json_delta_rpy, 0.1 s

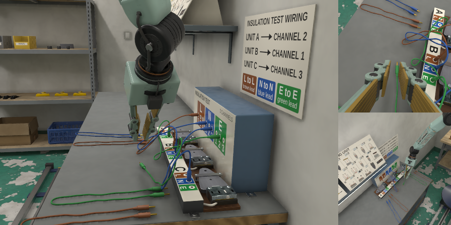R 655 579 135, -11 57 -81, 98 19 0, 21. Base. Camera 618 -262 404, 14 96 -24, 99 -14 1

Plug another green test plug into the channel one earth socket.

{"arm": {"position": {"x": 2.4, "y": -2.0, "z": -12.0}, "rotation": {"roll": 3.7, "pitch": 2.1, "yaw": -0.4}}}
